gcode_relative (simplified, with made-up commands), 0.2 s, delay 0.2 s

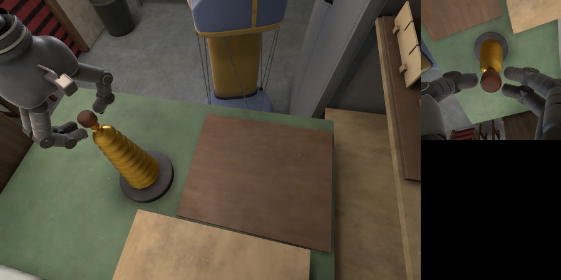R 784 -365 1271, 0 1 -100, 79 -61 0, 38, tips 0 -31 158, 15 29 160, -15 29 160. Base. Camera 1039 -103 1624, -47 -7 -88, 5 99 -10

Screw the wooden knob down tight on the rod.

G91 G1 X-1.3 Y0.6 Z-0.2 A0.0 B0.3 C20.2 S37.5
